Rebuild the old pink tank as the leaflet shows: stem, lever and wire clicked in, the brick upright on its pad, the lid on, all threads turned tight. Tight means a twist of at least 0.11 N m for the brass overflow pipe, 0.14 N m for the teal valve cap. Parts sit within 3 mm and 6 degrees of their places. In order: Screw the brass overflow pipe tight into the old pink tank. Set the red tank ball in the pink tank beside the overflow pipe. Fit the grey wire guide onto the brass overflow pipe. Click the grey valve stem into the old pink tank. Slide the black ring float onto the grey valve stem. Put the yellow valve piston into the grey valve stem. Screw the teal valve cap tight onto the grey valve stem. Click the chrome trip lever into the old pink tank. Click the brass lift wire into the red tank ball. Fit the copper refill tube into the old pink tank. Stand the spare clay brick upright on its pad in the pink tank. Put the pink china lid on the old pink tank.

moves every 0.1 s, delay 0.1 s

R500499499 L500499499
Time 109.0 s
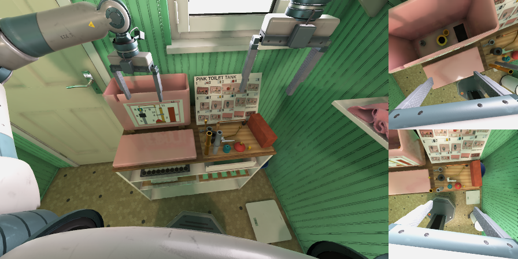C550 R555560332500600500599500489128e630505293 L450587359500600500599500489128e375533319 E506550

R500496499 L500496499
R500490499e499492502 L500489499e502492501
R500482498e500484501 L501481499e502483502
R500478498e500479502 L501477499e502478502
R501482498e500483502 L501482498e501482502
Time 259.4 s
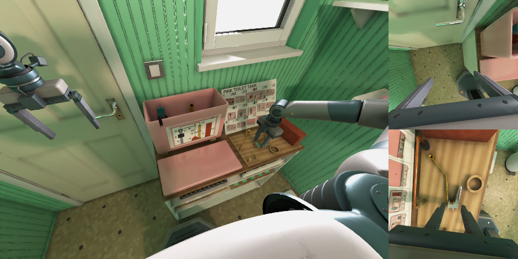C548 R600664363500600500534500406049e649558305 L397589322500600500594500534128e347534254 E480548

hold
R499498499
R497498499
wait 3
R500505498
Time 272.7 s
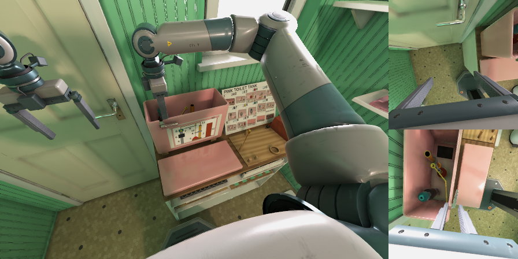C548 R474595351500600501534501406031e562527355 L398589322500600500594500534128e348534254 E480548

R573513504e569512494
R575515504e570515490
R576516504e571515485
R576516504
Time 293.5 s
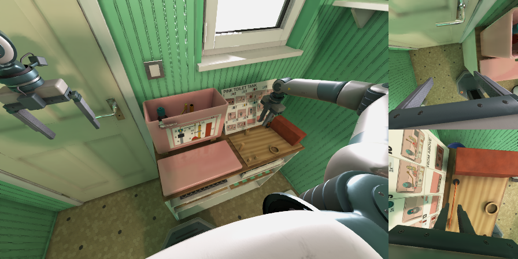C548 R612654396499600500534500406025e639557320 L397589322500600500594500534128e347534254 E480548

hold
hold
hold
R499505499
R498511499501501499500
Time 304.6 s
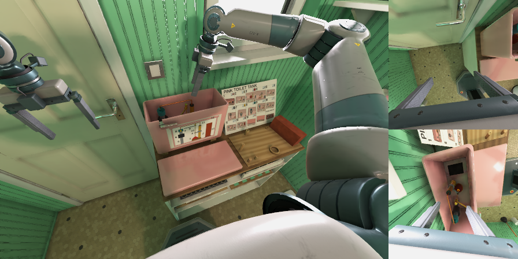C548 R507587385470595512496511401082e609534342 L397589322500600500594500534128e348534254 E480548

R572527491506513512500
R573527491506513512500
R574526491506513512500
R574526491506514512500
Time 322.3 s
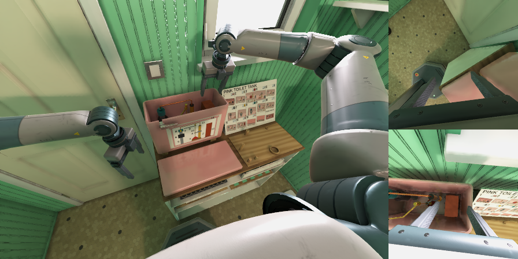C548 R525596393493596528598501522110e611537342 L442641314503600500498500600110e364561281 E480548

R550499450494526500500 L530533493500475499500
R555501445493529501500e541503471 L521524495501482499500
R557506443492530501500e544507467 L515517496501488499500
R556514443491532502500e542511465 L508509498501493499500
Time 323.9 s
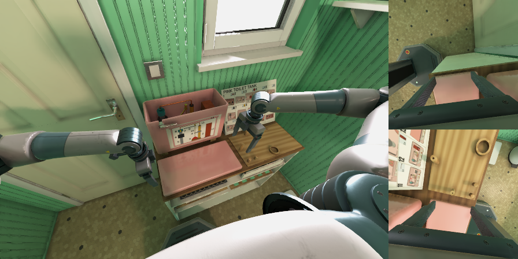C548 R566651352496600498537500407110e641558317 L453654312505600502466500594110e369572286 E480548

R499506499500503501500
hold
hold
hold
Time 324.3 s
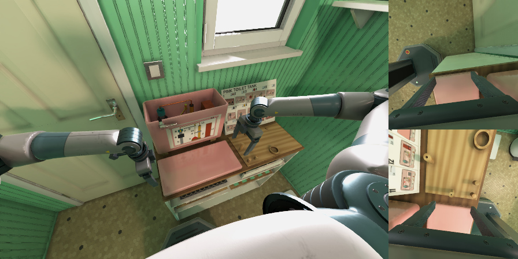C548 R566654352495600498533500406110e641559317 L453654312505600502466500594110e369572286 E480548

hold
L499499498
R499498500
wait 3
R499509498 L499508499
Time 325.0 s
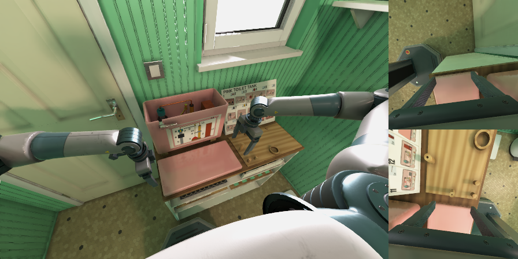C548 R565654352495600498534500406110e641559317 L453654312505600502466500594110e369572286 E480548

R499519498 L499518499
R498528497 L498528499500501500500e503515499
R498530498500501500500 L498531499
R499529498 L498530500
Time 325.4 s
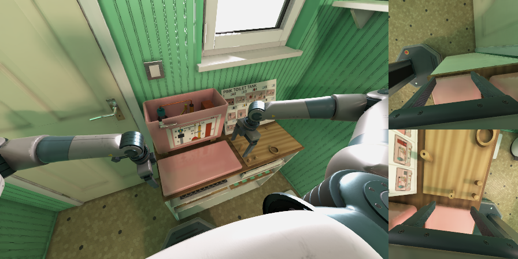C548 R565662352495600498533500406110e639561319 L452662312505600502467500594110e370576286 E480548

R500526498e491508509 L500526499
R499521498e493504508 L500522499
R497517498 L501517499
R494510497 L505511500
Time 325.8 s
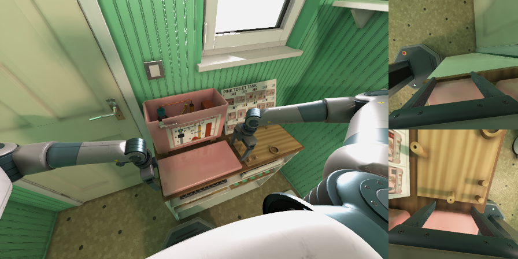C548 R565671352495600498533500405110e637563321 L452670312505600502467500594110e371581285 E480548

R490505496 L509505502
R488500495 L512501504
R487499495 L513499504
R483498493 L515499504
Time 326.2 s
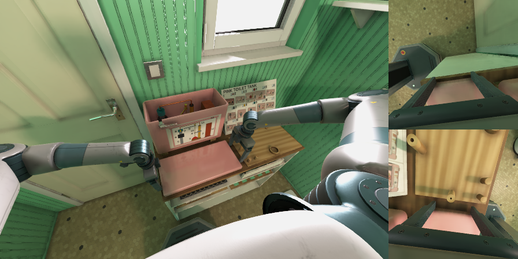C548 R563672351497600498533500406110e635564323 L454672313503600501467500594110e374583287 E480548

R480498492 L519498505
R479497492 L519497505
hold
hold
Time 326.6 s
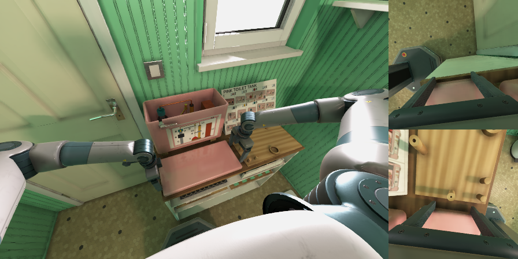C548 R563672351500600500533500406110e633565325 L454673313500600500467500594110e376583289 E480548

R479496491 L519495505
R480488490 L520487504
R481477489 L520476502
R481461487 L521460500
R481446487 L521445499
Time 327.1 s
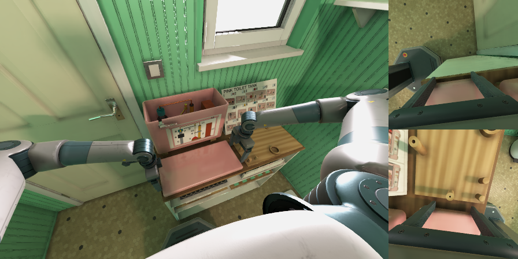C548 R564668349501600499533499406110e635563322 L454669311500600499467501594110e375580288 E480548

R481437485 L521436497503500494500
R482434485 L522432497
R482432486 L521430498
R482431488 L521430500
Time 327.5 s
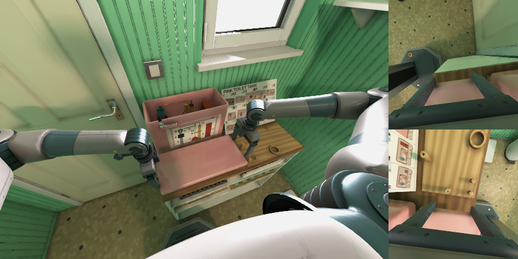C548 R564652347501600499533499406110e639559319 L455652309499600499467501594110e374573290 E480548

R481431489 L519430502
R481431491 L518430503
R481431492 L517430504
R482431493 L517431504
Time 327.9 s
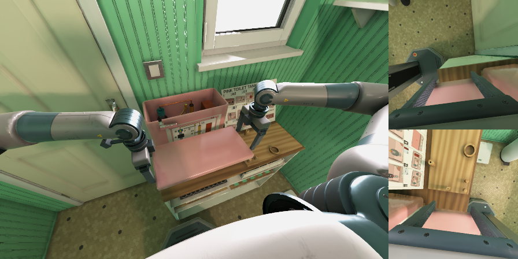C548 R565628346500600499534499406110e642553314 L455628308499600499467501594110e373556290 E480548

R482431493 L517431504
R483432494 L516431505
R482433496 L515432507
R481436500 L513436511
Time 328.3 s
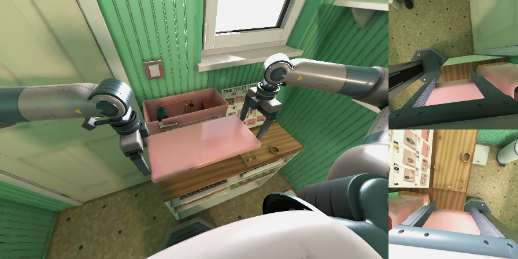C548 R565610346500600499534499406110e643549314 L455610308500600499467501594110e373546290 E480548

R478445509 L510445519
R474456519 L507456529
R470470532 L502469541
R467481541 L498481551
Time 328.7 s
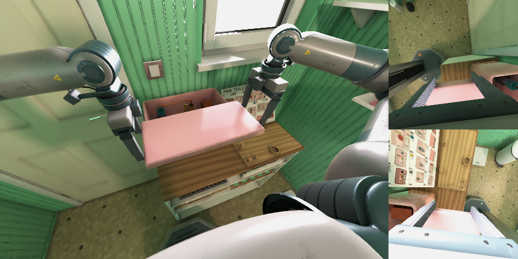C548 R562594354500600499533499406110e637544320 L453594316500600499467501594110e373535289 E480548

R465489548 L496489557
R463492551500500506500 L495493559
R463493552 L495494559
R462493551 L495494559
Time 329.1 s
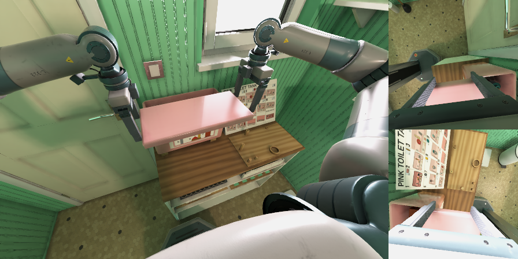C548 R556594373500600498534498406110e627542330 L446594334500600498467502594110e375538290 E480548

R462493550 L495493559
R462493549 L496493558
R464492544 L499493553
R466492537 L502493546
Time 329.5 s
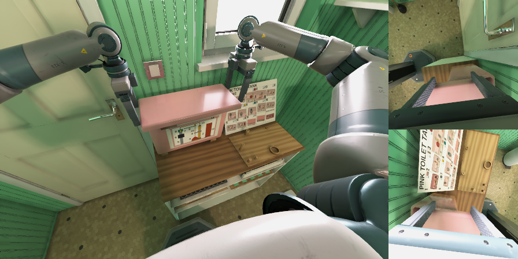C548 R549595392500600498533498406110e614542339 L440595353500600498467502594110e380539294 E480548

R469490526 L506492536
R472489516 L510490526
R476488505 L513489515
R478488498
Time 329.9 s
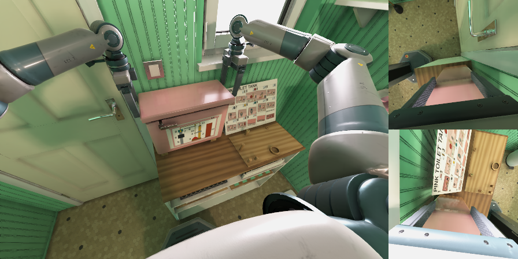C548 R546596401500600498533498406110e608542342 L436596363500600499467501594110e383540296 E480548

hold
hold
R480489492 L518490502
R479494492 L519494502
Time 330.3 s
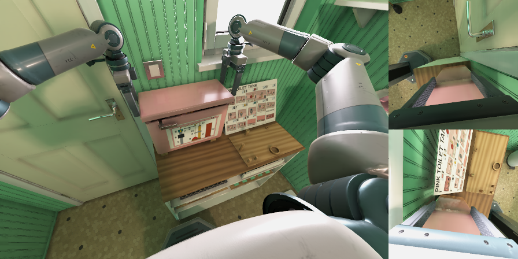C548 R545596402500600499533499406110e607542343 L436596364500600499467501594110e384540297 E480548

R479500490500500507500 L519500499504499494500
R478502490 L520502499
R478501490 L520501499
R478496491500500506500 L520498501
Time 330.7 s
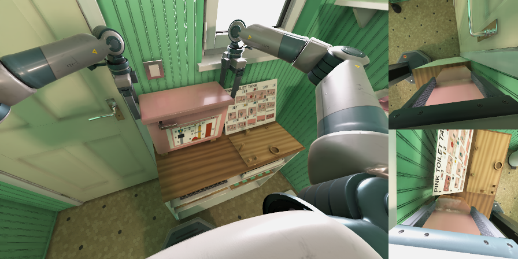C548 R545600401500600500534500406110e608544343 L436600363499600500467500594110e383542296 E480548

R478495491 L520498502
R478496492 L520497502
R479497492 L520497502
R479497492 L521497502
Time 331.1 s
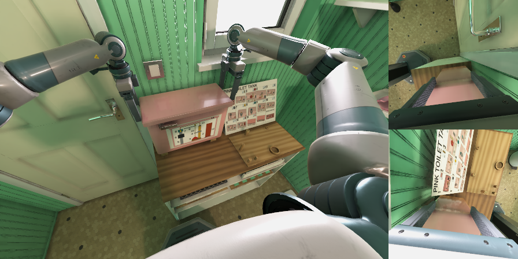C548 R545603401500600500534500406110e608545343 L436603363500600500466500594110e382544296 E480548

R479496492 L521496502
L521497502
hold
hold
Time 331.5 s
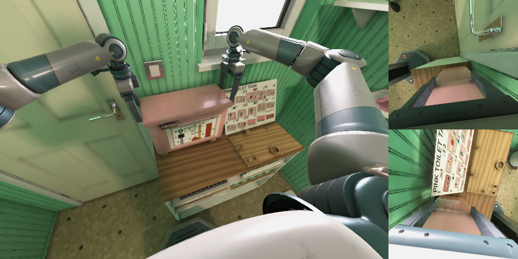C548 R545603402500600500534500406110e608546344 L436604363500600500466500594110e382545297 E480548

R486497494 L514496501
R492497497 L507496498
R500497499 L500496496
R507496500 L494496493503500495500
R513495498 L490495489
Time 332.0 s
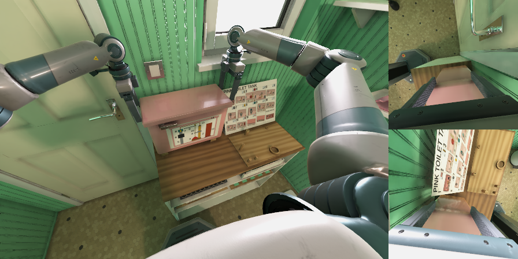C548 R545603402497600500534501406110e609546344 L436603363503600502466499594110e380545296 E480548

R518492494 L488493483
R519486481 L496486472
R521478468 L502479461
R522472456 L508472451
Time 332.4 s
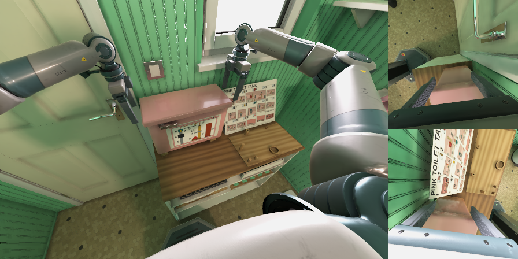C548 R551600399495600499534501406110e617546339 L433600357505600503466499594110e373544290 E480548

R524468450 L510469445
R524469450 L510470445
R523472453 L510472449
R518478463e521494480 L507477459
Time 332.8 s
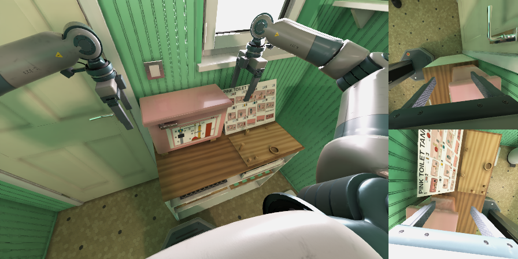C548 R559590384494600500533502406110e628544330 L437590340505600504466498594110e367539285 E480548

R513483473 L505484470
R507490484 L502490483
L501496492
L500498497
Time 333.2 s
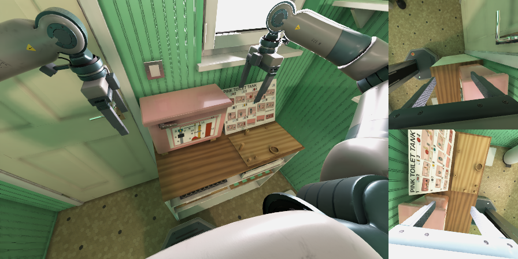C548 R564585375494600500533502406110e632542326 L438585330505600503466498594110e366536283 E480548

hold
hold
hold
hold
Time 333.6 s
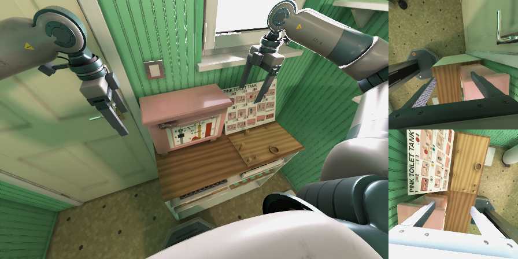C548 R564585375495600499533501406110e632542326 L439585330505600503466499594110e366536282 E480548

R499498498 L499499498
R499498498 L499499498
hold
hold
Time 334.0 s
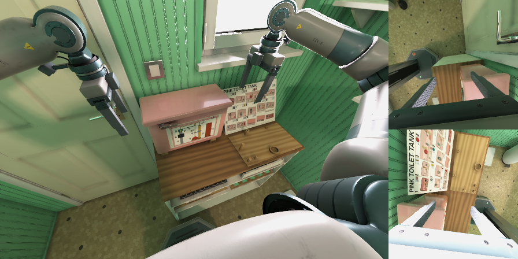C548 R564585375495600499533501406110e632542326 L439585330505600503466499594110e366536282 E480548

hold
hold
hold
hold
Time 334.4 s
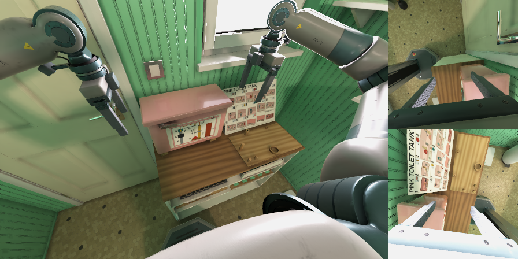C548 R564585375495600499534501406110e632542326 L439585330505600503466499594110e366536282 E480548

done
